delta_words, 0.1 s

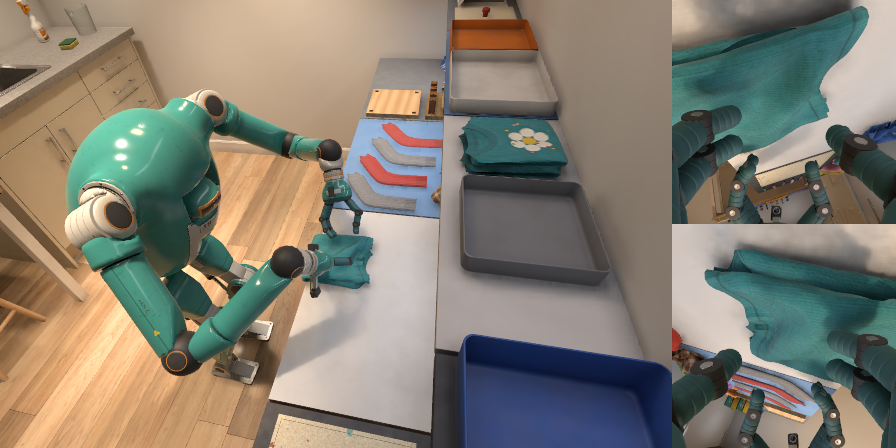R -59 800 638, 39 74 55, -92 34 20, 59, tips 0 -39 145, 12 38 146, -12 38 146. L -35 798 757, 13 74 -67, 92 -34 -20, 59, tips 0 38 146, 12 -37 147, -12 -37 147. Base. Camera 877, -5 71 70, 100 7 0

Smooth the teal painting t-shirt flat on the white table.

R right 1 down 11 away 3 tipright 1 open 1t500500500i500501500m500501500 L down 11 near 3 tipaway 0 open 1t500500500i500500500m500500500 B500500500
